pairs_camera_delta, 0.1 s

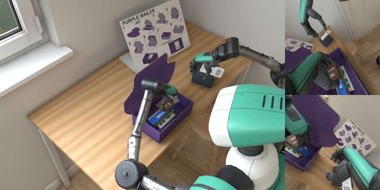R 259 -93 1219, -1 68 73, -75 -48 44, 44, tips 15 18 124, 21 76 125, 4 77 125, -12 77 121, -27 79 109. L 116 43 1193, 1 68 74, -65 57 -51, 55, tips 15 -11 124, 21 -81 125, 4 -81 125, -13 -81 122, -28 -77 109. Base. Camera 1014, 0 -68 -73

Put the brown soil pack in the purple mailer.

R: position x=+0 y=+0 z=+0 grip=+1 thumb thumb_x=+0 thumb_y=+0 thumb_z=+0 index index_x=+0 index_y=+1 index_z=+0 middle middle_x=+0 middle_y=+0 middle_z=+0 ring ring_x=+0 ring_y=+0 ring_z=+0 little little_x=+0 little_y=+0 little_z=+0 | L: position x=-3 y=+18 z=+29 rotation rx=+0.1 ry=+0.8 rz=+0.9 grip=-15 thumb thumb_x=+0 thumb_y=-17 thumb_z=-2 index index_x=+0 index_y=+10 index_z=-1 middle middle_x=+0 middle_y=+6 middle_z=-1 ring ring_x=+0 ring_y=+3 ring_z=+0 little little_x=+0 little_y=+0 little_z=+0 | base forward=+0 left=+0 turn_left=+0.0
